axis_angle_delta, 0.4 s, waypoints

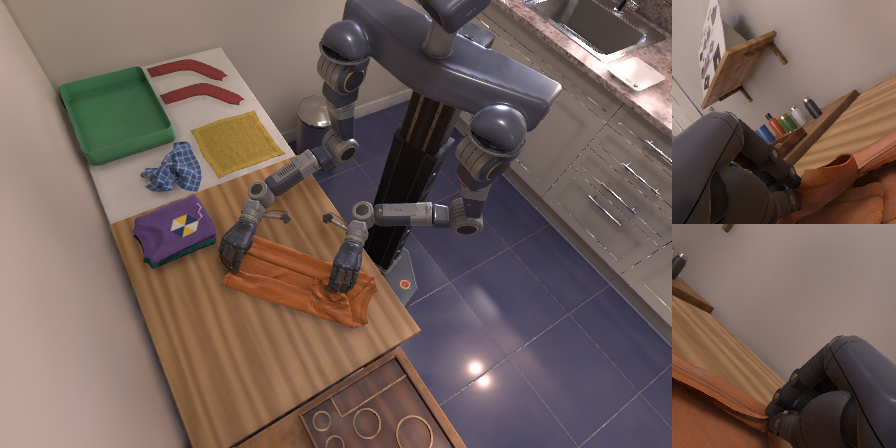R 532 -194 833, 65 24 -72, 68 25 69, 0, tips 13 43 124, 21 50 125, 2 49 126, -13 47 122, -27 49 109. L 397 66 851, 65 24 -72, -68 -25 -69, 0, tips 15 -41 125, 22 -52 126, 5 -51 126, -13 -47 122, -28 -49 109. Base. Camera 846 295 1945, -48 -27 -84, -62 78 10

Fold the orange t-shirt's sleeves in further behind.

right position: 0.0 0.0 0.0; rotation: -0.47 -0.88 0.00 0.4; thumb: 0.6 3.2 -1.7; index: -0.2 -1.7 -0.8; middle: 0.3 -1.1 -0.6; ring: 0.0 0.1 0.0; little: 0.0 0.1 0.0
left position: -0.1 0.0 -0.1; rotation: -0.15 0.99 0.02 0.2; thumb: 0.5 -3.4 -1.8; index: -0.3 2.1 -1.0; middle: 0.0 1.0 -0.5; ring: 0.0 0.0 0.0; little: 0.0 0.0 0.0
